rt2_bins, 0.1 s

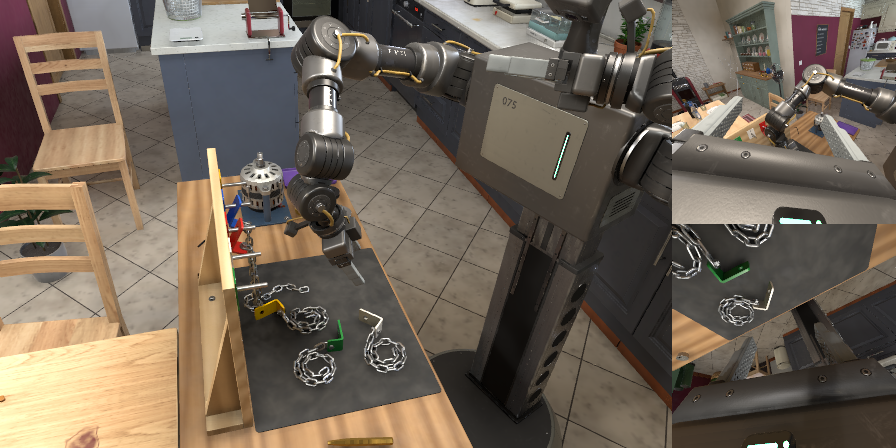R 475 -96 183, -45 12 -89, -52 -84 15, 82. L 384 96 637, 44 -90 -7, -86 -39 -33, 110. Base. Camera 967 529 872, -46 -66 -60, -83 56 2

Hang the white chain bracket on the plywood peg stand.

0 127 132 121 132 127 151 66 128 128 128 128 128 128 0 128 128 128
